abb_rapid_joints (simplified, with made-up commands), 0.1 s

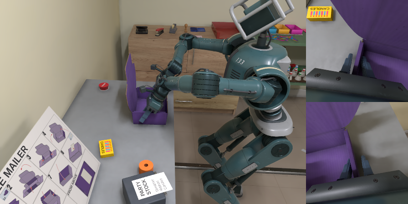R joints 87 27 -96 107 -130 84 -96, 521 -79 32, 57 -9 -81, -2 -100 9, 27. L joints 111 31 -124 106 65 -64 -92, 545 162 37, 53 15 -84, 10 -99 -11, 28. Torso joints 277. Base. Camera 435 1119 739, 5 -84 -54, -100 -7 1
T_ROB_R: MoveAbsJ [87.3,26.9,-96.2,107.4,-130.2,84.5,-95.9], v10, fine, tool0;
T_ROB_R: g_MoveTo 26.8;
T_ROB_L: MoveAbsJ [111.0,30.5,-124.2,105.8,65.5,-64.2,-92.3], v10, fine, tool0;
T_ROB_L: g_MoveTo 27.5;
Set_torso [276.7];
Set_base [0.0,0.0,0.0];

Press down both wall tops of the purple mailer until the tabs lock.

T_ROB_R: MoveAbsJ [86.5,27.0,-97.2,106.5,-131.0,84.4,-95.6], v80, fine, tool0;
T_ROB_R: g_MoveTo 25.5;
T_ROB_L: MoveAbsJ [110.1,30.6,-124.9,105.4,64.6,-64.1,-92.1], v80, fine, tool0;
T_ROB_L: g_MoveTo 26.4;
Set_base [0.0,0.2,0.0];
